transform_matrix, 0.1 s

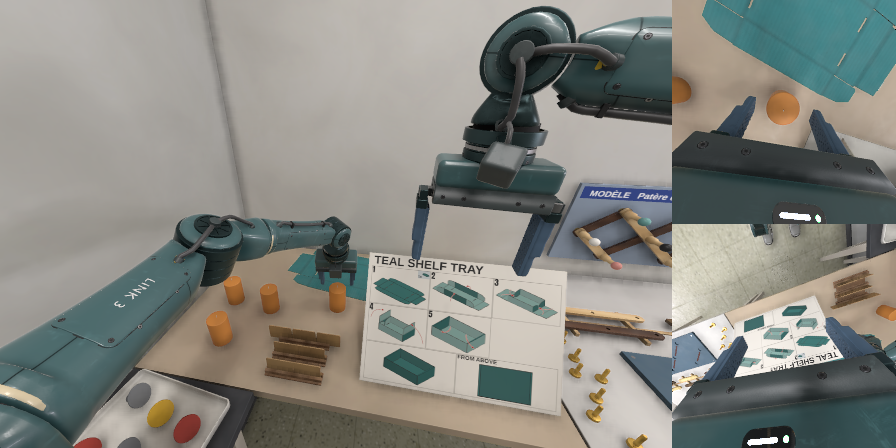R 412 -61 1268, 0 0 -100, 0 100 0, 110. L 675 185 959, 29 6 -95, 22 -98 1, 76. Base. Head 16 27. Camera 117 26 1445, 86 25 -45, 28 -96 0
right matrix: -1.000 0.000 0.000 0.412 0.000 1.000 0.000 -0.061 0.000 0.000 -1.000 1.268; gripper: 0.110
left matrix: 0.932 0.216 0.292 0.675 0.208 -0.976 0.059 0.185 0.298 0.006 -0.955 0.959; gripper: 0.076
base: 0.000 0.000 0.000
head: 0.284 0.472

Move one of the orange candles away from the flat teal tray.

right matrix: -1.000 0.000 -0.001 0.412 0.000 1.000 0.000 -0.061 0.001 0.000 -1.000 1.268
left matrix: 0.931 0.216 0.293 0.676 0.208 -0.976 0.059 0.185 0.299 0.006 -0.954 0.939
